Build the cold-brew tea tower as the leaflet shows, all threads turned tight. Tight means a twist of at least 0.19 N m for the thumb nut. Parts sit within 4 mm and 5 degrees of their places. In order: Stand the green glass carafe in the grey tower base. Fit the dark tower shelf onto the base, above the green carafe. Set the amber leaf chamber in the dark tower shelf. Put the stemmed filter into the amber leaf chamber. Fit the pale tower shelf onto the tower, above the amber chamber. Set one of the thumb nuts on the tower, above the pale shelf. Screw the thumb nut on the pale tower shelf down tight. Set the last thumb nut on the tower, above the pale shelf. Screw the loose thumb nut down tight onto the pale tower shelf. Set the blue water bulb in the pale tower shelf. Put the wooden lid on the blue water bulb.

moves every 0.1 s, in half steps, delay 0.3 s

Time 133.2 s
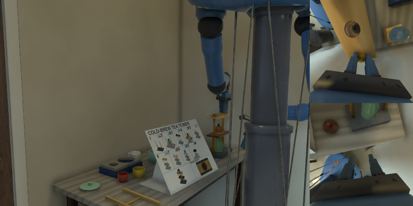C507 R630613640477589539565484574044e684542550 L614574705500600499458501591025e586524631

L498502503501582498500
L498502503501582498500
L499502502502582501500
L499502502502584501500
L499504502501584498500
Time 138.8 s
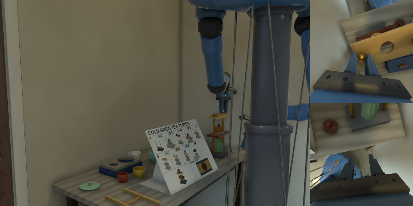C507 R630613640477589539565484574044e684542550 L614574705500600500406500465025e586525631

L498500503500618500500
L498500503500618500500
L498500503501618498500
L498500503501618498500
L498500503502618501500
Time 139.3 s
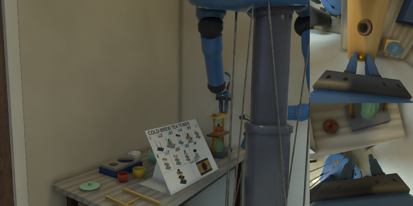C507 R630613640477589539565484574044e684542550 L614574705500600499436500577025e586524631

L498500503502618501500
L498500503500618500500
L498500503500620500500
L498500503501620498500
L498500503501618498500
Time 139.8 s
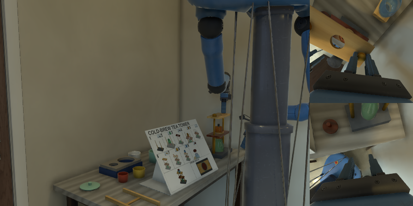C507 R630613640477589539565484574044e684542550 L614574705500600499531501595025e586524631

L498500503503618499500
L498500503503608499500
L498500503502564501500
hold
hold
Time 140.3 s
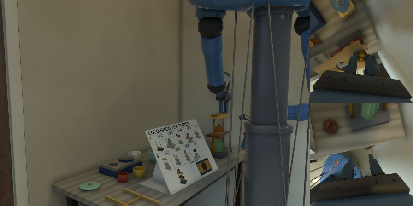C507 R630613640477589539565484574044e684542550 L614574705500600500600500503025e586525631

L499500502500500500500
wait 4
L500500500
hold
hold
hold
L500500500500500500510
hold
hold
